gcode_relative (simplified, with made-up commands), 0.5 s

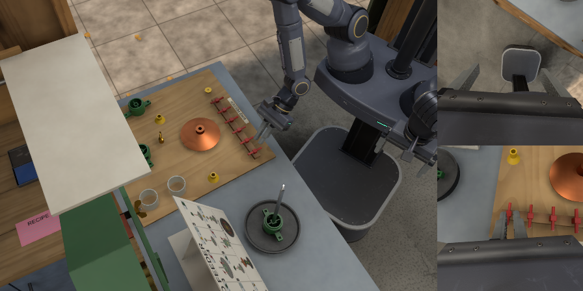R 461 -233 79, 64 -11 -76, -17 -99 -1, 11. L 413 162 301, 0 0 -100, 0 -100 0, 110. Base. Camera 1156 147 1306, -41 -33 -85, -62 78 0

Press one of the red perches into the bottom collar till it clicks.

T1 G91 G1 X-26.7 Y-27.9 Z-18.1 A0.4 B0.3 C-9.1 S10.9
